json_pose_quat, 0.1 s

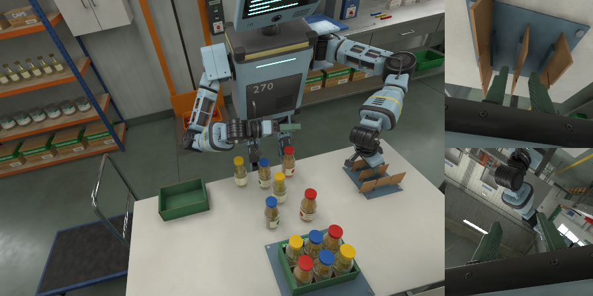R 426 -38 314, 13 98 -12, -71 1 -70, 53. L 500 270 80, -1 41 -91, -100 -2 0, 31. Base. Camera 1053 -324 878, -73 2 -68, 17 97 -15
{"right": {"position": [0.426, -0.038, 0.314], "rotation": [0.627, -0.672, 0.332, 0.212], "gripper": 0.053}, "left": {"position": [0.500, 0.270, 0.080], "rotation": [0.146, -0.699, 0.684, 0.150], "gripper": 0.031}, "base": [0.000, 0.000, 0.000]}

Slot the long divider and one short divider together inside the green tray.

{"right": {"position": [0.426, -0.038, 0.315]}, "left": {"position": [0.502, 0.278, 0.063], "rotation": [0.146, -0.699, 0.684, 0.149], "gripper": 0.028}}
